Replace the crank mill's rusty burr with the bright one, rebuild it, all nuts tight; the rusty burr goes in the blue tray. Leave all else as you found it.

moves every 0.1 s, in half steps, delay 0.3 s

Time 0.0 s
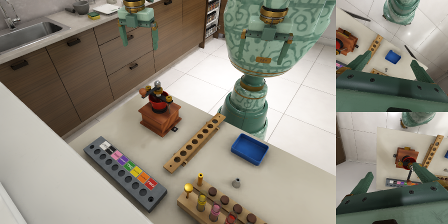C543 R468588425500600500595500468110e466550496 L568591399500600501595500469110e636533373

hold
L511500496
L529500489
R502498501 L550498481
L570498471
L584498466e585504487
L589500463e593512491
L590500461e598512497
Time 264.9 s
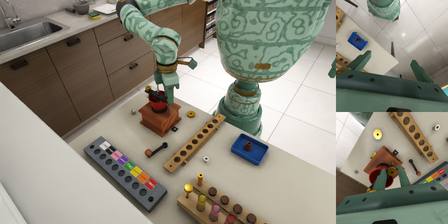C543 R493627393500600501528501404035e456565456 L627591373500600500599500488110e698539386

R502498501500456500500
R500498500500416500500
R499498502500398500500
R499500502500394500500
R499500502500394500500
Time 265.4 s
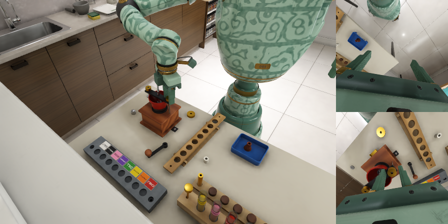C543 R493627394500600501549501413035e456566456 L627591373500600500599500488110e698539386

R500498500500394500500
R500498500500394500500
R500498500498392499500
R500498500497394500500
R500500500499394502500
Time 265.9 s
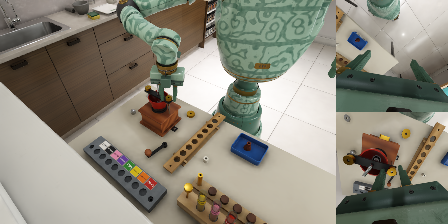C543 R493627394499600501600501504035e457567456 L627591373500600500599500488110e698539386

R500500500500394500500
R500498500500394500500e502510504
R502498501500394500500
R502498501500394500500
R500498500499394502500
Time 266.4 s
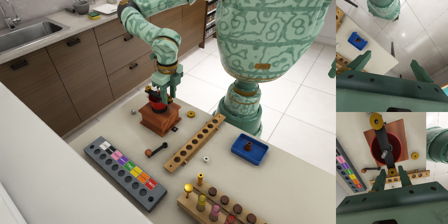C543 R493626393499600500550501586035e457568457 L627591373500600501599500488110e698539386

R500500500497392500500
R500500500500394500500e503510502
R500498500500394500500
R502498501500394500500
R502498501500394500500e503512502
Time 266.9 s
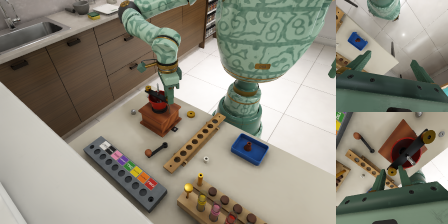C543 R493626393500600499454501589035e457570458 L627591373500600500599500488110e698539386

R500498500500392500500
R499500502498394499500
R499500502498394499500e505516506
R500498500499394502500
R502498501499394502500
